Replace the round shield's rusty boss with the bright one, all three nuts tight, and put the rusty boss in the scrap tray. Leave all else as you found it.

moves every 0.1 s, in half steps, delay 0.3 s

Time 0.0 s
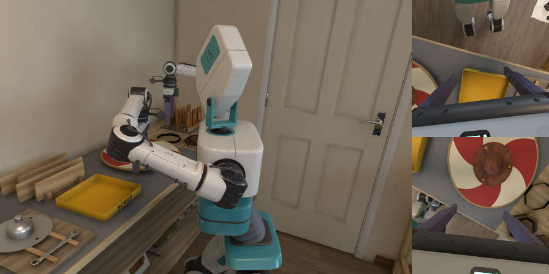C520 R456613610500600500502500600128e530559612 L441626505500600500497500400128e447574432

hold
R500496500 L500496500
R500484500e500484500 L500484500e500484500
R500470500e500468500 L500470500e500468500
R500458500e500458500 L500458500e500458500
R500450500e500456498 L500450500e502454501
R500450500e500456498 L500450500e502456501
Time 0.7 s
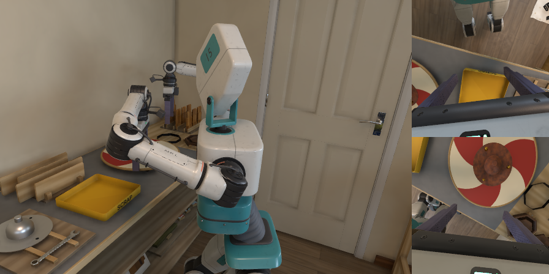C520 R456610610500600500502500600128e530555612 L441622505500600500497500400128e447571432

R500456500e500458500 L502456500e500460502
R500460500e500460500 L500462500e500460500
R500462500e500462500 L500464500e500460500
R500464500e500462500 L500462500e500462500
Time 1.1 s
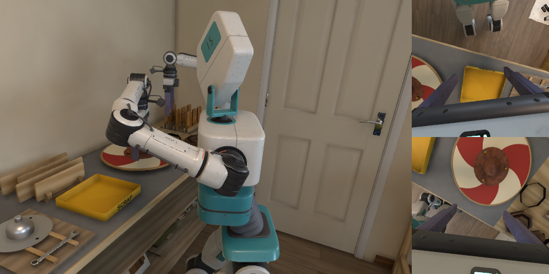C520 R456599610500600500502500600128e530545611 L441611505500600500498500400128e447561433

R500462500e500462500 L500460500e500462500
R500464500e500462500 L500462500e500462500
R500462500e500462500 L500464500e500462500
R500466500e500464502 L500466500e498464500
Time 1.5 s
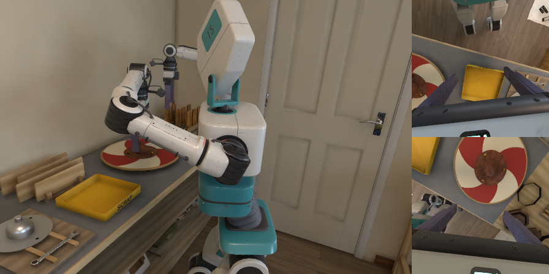C520 R456591610500600500502500600128e530537611 L441603505500600500497500400128e447553433

R500476500e503468503 L500476500e498468499
R500490500e503482503 L500490500e498484499
hold
hold
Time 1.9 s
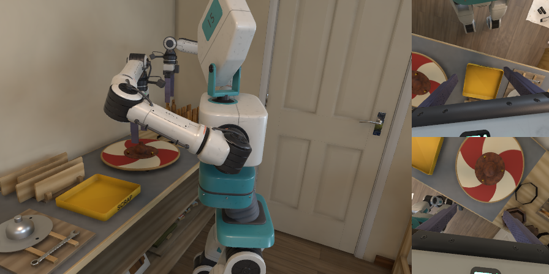C520 R456583610500600500502500600128e530529612 L441596505500600500497500400128e447545433

hold
hold
hold
B500500496
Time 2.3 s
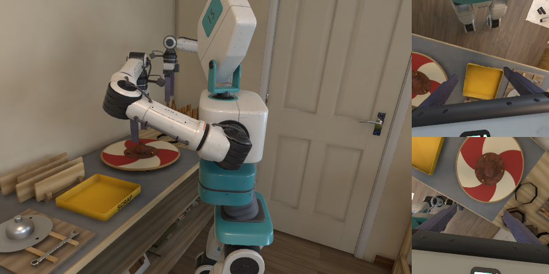C520 R456583610500600500502500600128e530529612 L441596505500600500497500400128e447545432

B500500490
B500500483
B500500476
R502500501 L500500502 B500500469
B500500462
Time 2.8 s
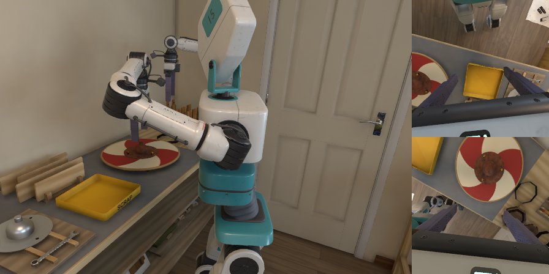C520 R458583611500600500504500600128e532529612 L441596507500600500496500400128e446544434

B500500456
B500500450
B500500445
B500500440
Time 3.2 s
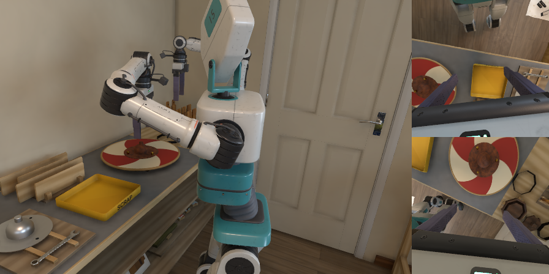C520 R470583617500600500513500599128e543529612 L443596515500600500487500401128e442544442

B500500435
R502500501 B500500430
L502500501 B500500427
B500500424
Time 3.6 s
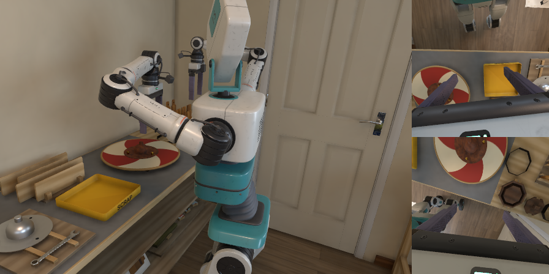C520 R495583627500600500531500595128e570529606 L450596531500600500468500405128e434544463

B500500421
B500500419
B500500417
B500500417
